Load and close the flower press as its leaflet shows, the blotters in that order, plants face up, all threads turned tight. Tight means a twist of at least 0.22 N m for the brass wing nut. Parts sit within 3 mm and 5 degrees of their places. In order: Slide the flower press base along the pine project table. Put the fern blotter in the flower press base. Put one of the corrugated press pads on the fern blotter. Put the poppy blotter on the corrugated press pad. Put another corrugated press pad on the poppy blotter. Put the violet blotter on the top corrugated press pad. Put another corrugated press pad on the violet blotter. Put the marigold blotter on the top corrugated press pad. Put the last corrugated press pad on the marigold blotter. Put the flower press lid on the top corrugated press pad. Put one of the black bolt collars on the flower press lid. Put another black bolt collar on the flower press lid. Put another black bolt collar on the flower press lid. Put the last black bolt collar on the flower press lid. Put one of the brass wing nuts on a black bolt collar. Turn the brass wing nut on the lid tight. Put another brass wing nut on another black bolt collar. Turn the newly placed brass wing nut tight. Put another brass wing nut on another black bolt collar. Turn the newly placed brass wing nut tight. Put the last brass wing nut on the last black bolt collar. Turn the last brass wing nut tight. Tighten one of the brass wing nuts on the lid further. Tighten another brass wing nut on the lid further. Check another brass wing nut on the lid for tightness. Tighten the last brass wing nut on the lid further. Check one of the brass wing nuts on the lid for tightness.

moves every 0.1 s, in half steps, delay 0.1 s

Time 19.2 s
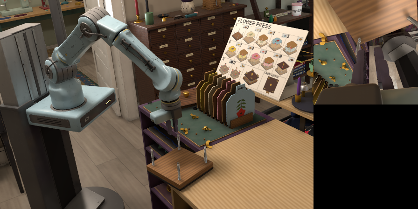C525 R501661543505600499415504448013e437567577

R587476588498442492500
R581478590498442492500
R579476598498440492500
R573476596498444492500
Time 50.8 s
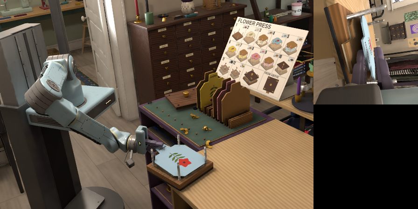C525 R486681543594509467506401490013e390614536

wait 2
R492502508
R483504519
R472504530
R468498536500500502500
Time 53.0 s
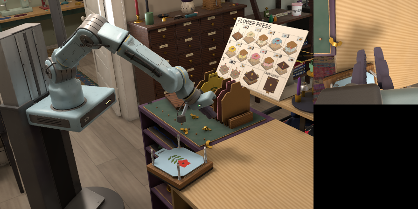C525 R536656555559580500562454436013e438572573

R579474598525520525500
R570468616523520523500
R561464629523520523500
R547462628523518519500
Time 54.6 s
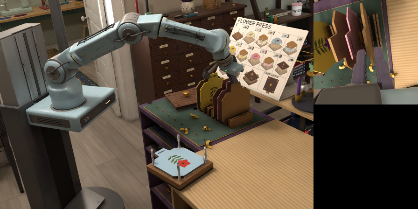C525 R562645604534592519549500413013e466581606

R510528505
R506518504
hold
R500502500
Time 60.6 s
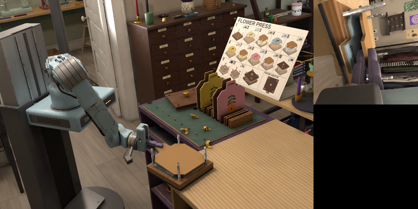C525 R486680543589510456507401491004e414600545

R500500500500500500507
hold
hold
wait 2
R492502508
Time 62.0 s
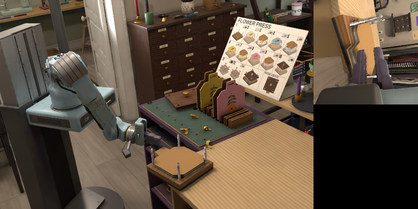C525 R486677551590518461512402483013e416593548

R585438521533492524500e555376601
R584436530533494524500e552388607
R580442534531496524500e539412598
R576446536529498526500e526434581
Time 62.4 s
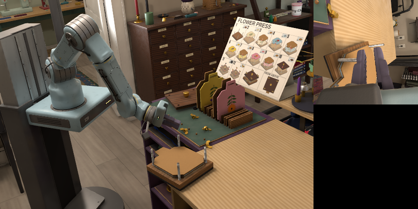C525 R505663556587541474529413461013e427567568

R575448546527500527500e515452563
R575450556528502529500
R576456564528504529500
R568462572528506529500
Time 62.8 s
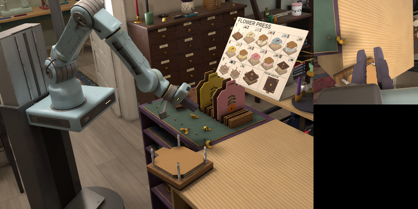C525 R522651566577562486545431444013e432556583

R564468583526506531500
R559476593524508531500
R551484599524510531500
R544488608524512531500
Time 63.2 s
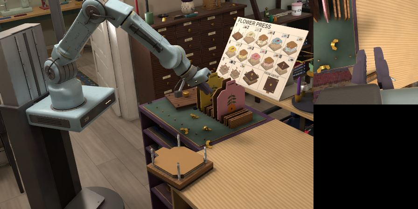C525 R536644583561579496555454430013e440555595

R534496612520512529500
R527498625520512529500
R517500629518512529500
R507502626516514529500
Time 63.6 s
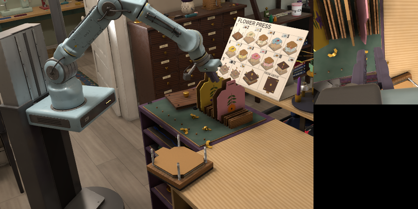C525 R544642612540591507555482419013e453558615

R496502612513512525500
R493500591511510519500
R493500556507506512500
R496500530504502508500
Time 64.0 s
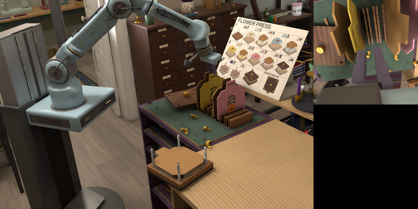C525 R544642633526596512550497414013e456560624

hold
R500500502500500500500
hold
hold
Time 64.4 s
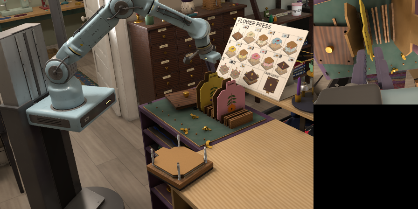C525 R543642637523596513549500413013e457560626

hold
R502510502
R504522504
R508532506
R508532506
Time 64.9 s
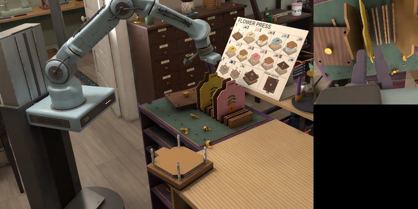C525 R544645637523596513549500413013e458561626

R506526504
R504518502
R502508502
hold
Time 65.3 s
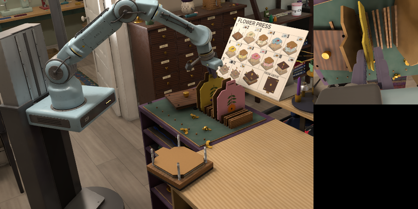C525 R545651638523596513549500413013e461565627

hold
hold
R500500500500500500487
hold
hold
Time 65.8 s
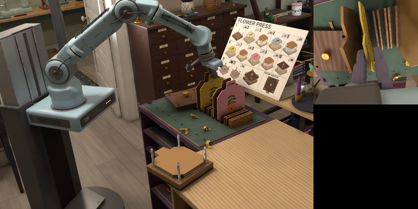C525 R545651638523596513549500413010e461565627

hold
hold
hold
hold
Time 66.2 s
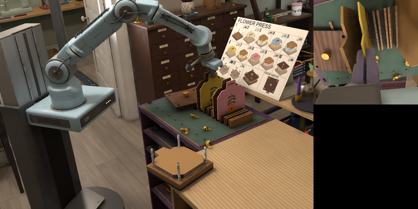C525 R545651638523596513549500413002e461565627

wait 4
R500500502
hold
hold
R500486500
R498468500
R492446494
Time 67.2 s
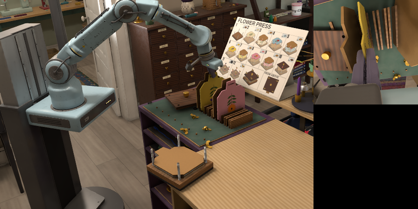C525 R546650638523596513549500413002e460564627

R479432489
R455436474
R430454460
R415464444
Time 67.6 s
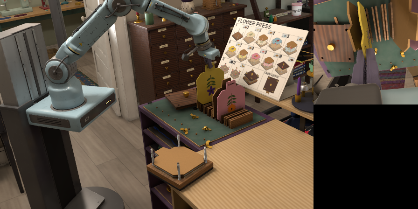C525 R540637636523596513549500413002e453556626

R415468438498500498500
R430460430496498492500
R454452422493498486500
R479444411489498481500
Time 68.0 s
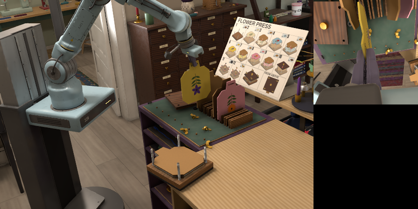C525 R523629622526596512550497413002e437543619

R499442408487498475500
R513454405483496473500
R519470403478498471500
R515496405478500469500
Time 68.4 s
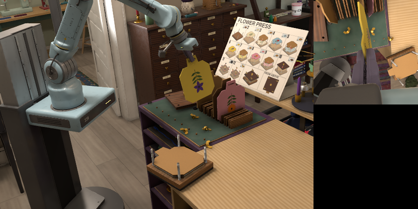C525 R522618602542590503550480416002e427537614

R507520407476500469500
R497538410474500471500
R489546414475500473500
R480552417473500473500
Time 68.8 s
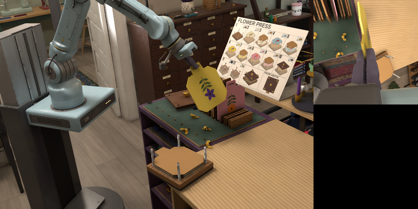C525 R524620582561578488543455422002e425538607

R474554421471500476500
R468554428471502478500
R462554434469502478500e516528461
R455556438467502480500
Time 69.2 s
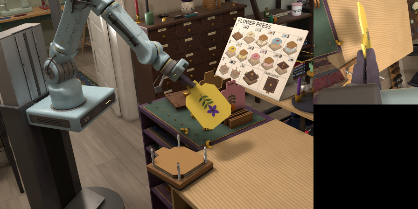C525 R518632564574561473532432434002e426543598

R447558441467502480500
R445554451467502482500
R442556455465504484500
R438556463463502486500
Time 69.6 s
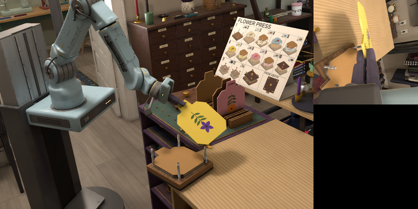C525 R507644552581541459519414452002e430551588

R436554469465502488500
R433554478465502490500
R439548485466502492500e500578430
R456536492474500493500e495564442
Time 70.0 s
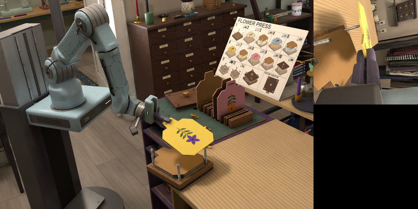C525 R493657545583522449511404476002e434565575

R472522496484500495500
R486510499
hold
hold
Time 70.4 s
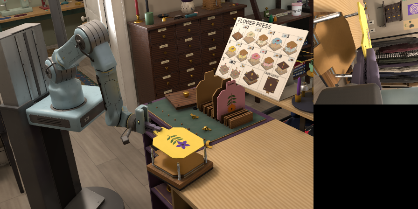C525 R486662544583512446507401490002e433575566

hold
R502508500
R500520500500500498500
R500540498
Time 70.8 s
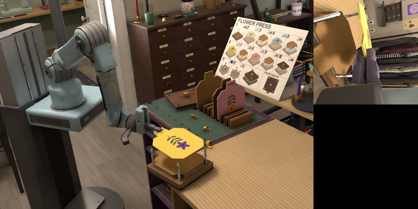C525 R486663544583512446507401490002e433576566

R500554498498500498500
R500560500
R500552500
R500536502
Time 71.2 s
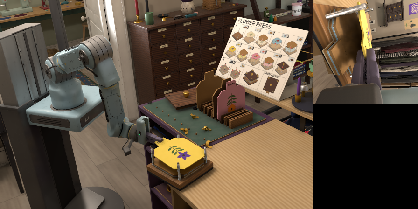C525 R486675543583510446506401490002e435587561

R500518500
R500508500
hold
hold
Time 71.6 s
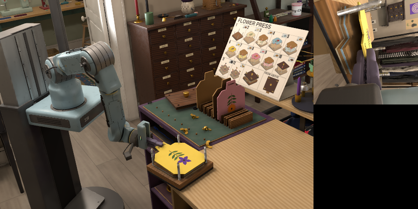C525 R486679543583510446506401490002e436593559

hold
R500500500500500500510
R500500500500500500507
hold
hold
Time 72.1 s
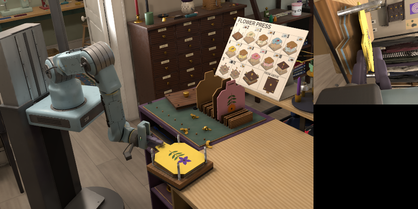C525 R486679543583510446506401491016e436593559

hold
hold
R492502508
R483504519
R472504532
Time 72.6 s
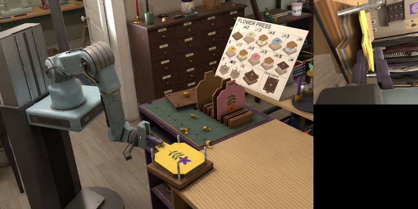C525 R485679545583510446506401490013e435594558

R470500538502500500500
R491492524506500500500
R520480507512498501500
R552462499522498503500
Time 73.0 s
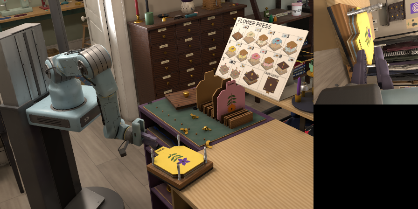C525 R481679550583511446506401488013e434594557

R574446502530500506500
R587440511536498508500e535390602
R589438521537498510500e543394626
R588440529537498512500e539410634
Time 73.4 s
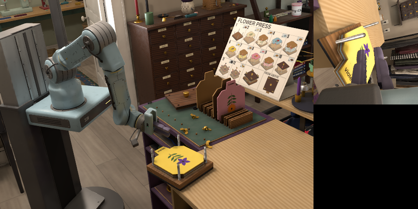C525 R495668551584525451510406468013e440574573

R588438539537498514500e527422629
R587444549535498516500e505438598
R583450558535498518500
R580456568535498520500
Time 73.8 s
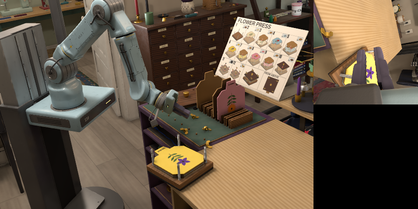C525 R517654561580547464521421442013e444556601

R576460582533498522500
R571468592531496524500
R565474601531496526500
R554480605530498528500
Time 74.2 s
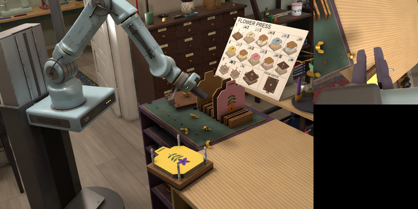C525 R532646577573565479532440427013e443552606

R544486614528498529500
R534492620526498531500
R522498621524500533500
R511502624522500533500
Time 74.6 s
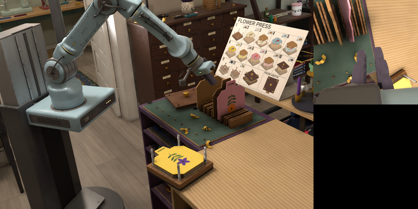C525 R542643602557582495544464418013e447553613

R501502628520500533500
R493500627518502533500
R484500611514502529500
R483500585511502523500
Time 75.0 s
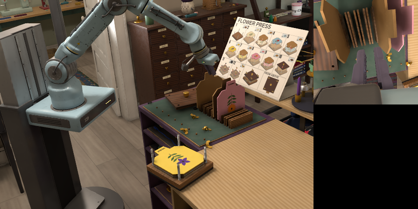C525 R543642630535593508549489414013e453556624

R485498557507500516500
R492500532504500508500
R495500512
R498500502500500502500
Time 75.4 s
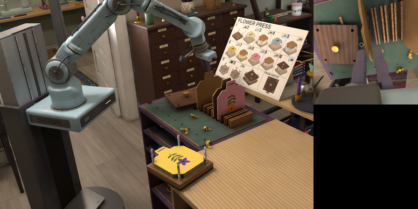C525 R540642643524596513549500413013e455557629

hold
R502500500500500500500
hold
R500500500
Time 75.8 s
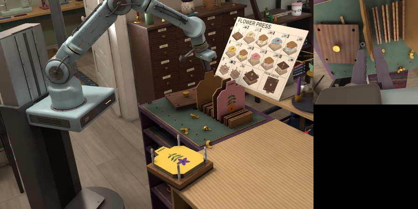C525 R540642644523596513549500413013e455557630

R500506500
R504514502
R508524504
R510534505
R508534506
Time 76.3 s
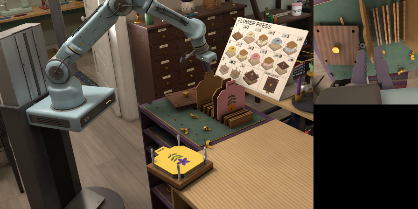C525 R540645644523596513549500413013e456559630

R506524504
R502512502
hold
hold
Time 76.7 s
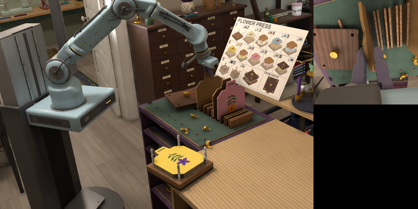C525 R542651645523596513549500413013e459562630

R500500500
hold
R500500500500500500487
hold
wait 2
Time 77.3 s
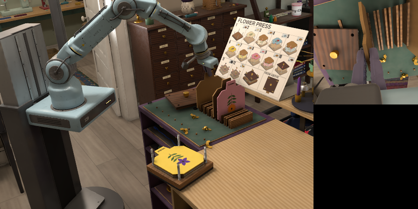C525 R542651645523596513549500413004e459562630

hold
R500500500
hold
hold
R500486500
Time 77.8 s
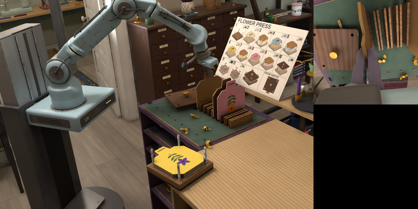C525 R542651645523596513549500413004e459562630

R498468500
R492446494
R479432489
R454436472
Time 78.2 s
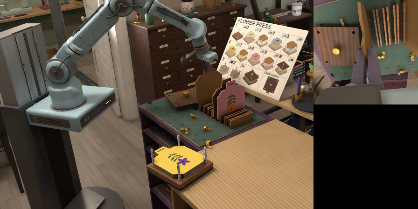C525 R541642644523596513549500413004e456559630

R434448457
R431450442498500496500
R440444431496500492500
R464434426495498486500
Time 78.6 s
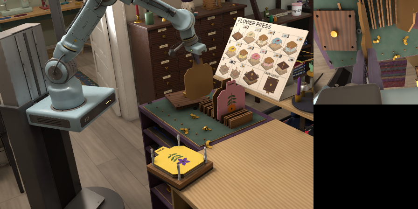C525 R526628632527596512549497413004e439543624

R490428422493498480500
R508426417489498477500
R513430415487498475500
R515448407485498473500
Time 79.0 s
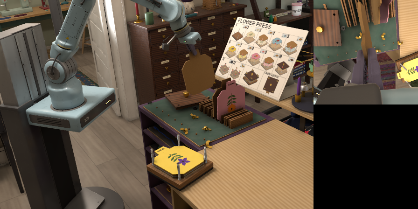C525 R525615617540592506549485414004e430538620

R513466397480500469500
R505502400478500469500
R497528400476500469500
R487546399474502471500
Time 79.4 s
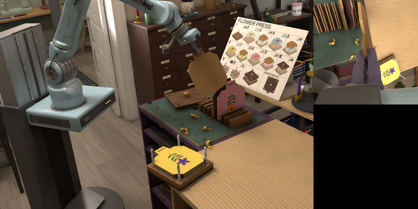C525 R527610595559581494544462419004e424536615

R479552403474502471500
R471556409473502473500
R465556414471504478500
R460558420469504478500e514522463
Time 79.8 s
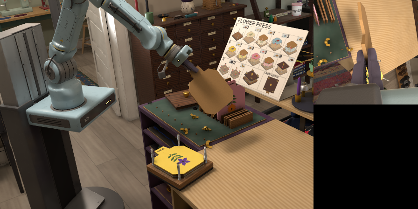C525 R522622574573564478533439428004e423538605

R454562424467504480500
R448564429467504482500
R447564437467502482500
R441566443465502484500
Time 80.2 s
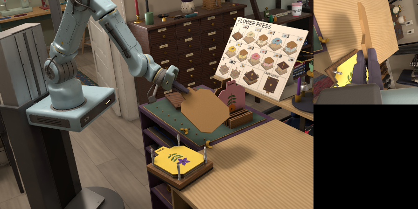C525 R512636558581546463520419445004e427544597

R435568447463504486500
R436566459463504488500e526570430
R434566463463502490500e520578423
R436562471466502492500e514582425
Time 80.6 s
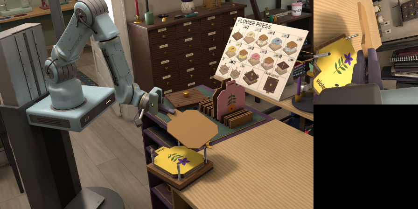C525 R498651548583526451511406468004e433557584

R443556481468502494500e508580433
R459542490476500497500e501562450
R476524495486500499500e498540468
R488510499492500498500e499520484
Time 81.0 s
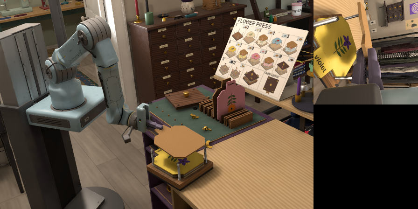C525 R487661544583513446507401488004e435573569

hold
hold
hold
hold
R502508500
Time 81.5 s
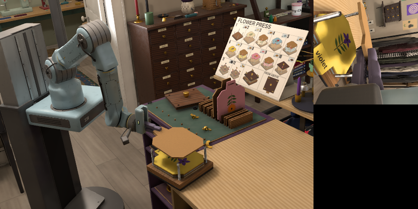C525 R486662544583511446507401490004e435575567

R502520500
R502538500
R500552498498500498500
R500556500
